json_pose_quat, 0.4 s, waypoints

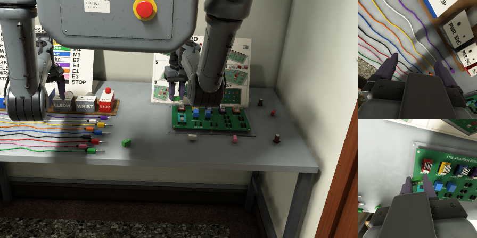R 482 -146 89, 1 1 -100, 33 -94 0, 29. L 380 320 103, 0 0 -100, 64 -77 0, 94. Base. Camera -847 -104 696, 88 -4 -47, -1 -100 5
{"right": {"position": [0.482, -0.146, 0.089], "rotation": [0.002, -0.986, -0.166, -0.004], "gripper": 0.029}, "left": {"position": [0.380, 0.320, 0.103], "rotation": [0.002, 0.941, 0.340, -0.001], "gripper": 0.094}, "base": [0.000, 0.000, 0.000]}

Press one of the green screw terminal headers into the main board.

{"right": {"position": [0.410, -0.213, 0.082], "rotation": [0.001, -0.999, -0.041, 0.002], "gripper": 0.019}, "left": {"rotation": [0.001, 0.940, 0.340, -0.001]}}
